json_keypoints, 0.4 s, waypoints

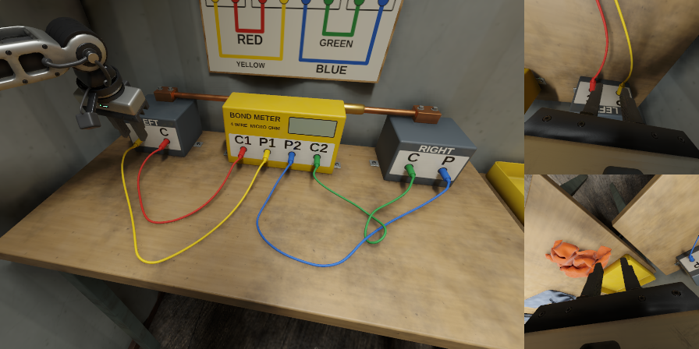R 306 -402 183, 34 -17 -93, 43 90 -1, 32. L 484 455 108, 30 15 -94, -14 98 11, 32. Base. Head 18 41. Camera 120 27 396, 72 24 -65, 31 -95 0
{"right": {"points": [266.0, -382.5, 294.6, 295.1, -425.8, 183.5, 317.5, -379.2, 183.3]}, "left": {"points": [447.9, 436.2, 220.6, 480.8, 480.0, 110.8, 488.1, 429.2, 104.9]}, "base": [0.0, 0.0, 0.000], "head": [0.320, 0.711]}

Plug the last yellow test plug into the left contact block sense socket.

{"right": {"points": [266.7, -382.0, 293.9, 296.0, -424.8, 182.7, 318.0, -379.1, 182.5]}, "left": {"points": [397.0, 364.4, 260.2, 426.5, 434.1, 154.5, 440.9, 336.1, 141.1]}, "base": [0.5, 0.0, 0.000], "head": [0.322, 0.711]}
